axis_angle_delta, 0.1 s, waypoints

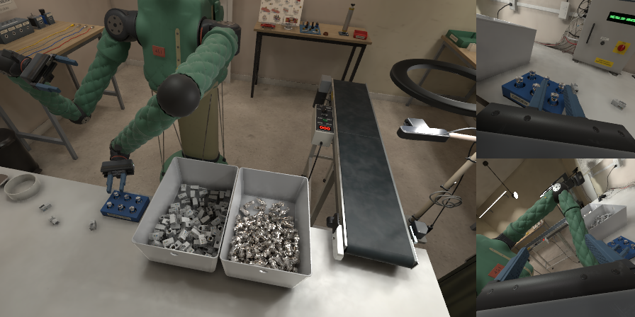R 527 -214 390, -1 100 -7, 92 -2 -39, 110. L 718 -7 67, 91 40 -12, 40 -92 -1, 32. Base. Camera 1195 531 822, -70 -13 -70, -22 97 5

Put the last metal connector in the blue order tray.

right position: 0.0 0.1 0.0; rotation: -0.76 -0.65 0.03 0.1
left position: -2.1 1.8 8.1; rotation: -0.33 0.90 -0.29 23.1
base: 0.0 0.1 0.0
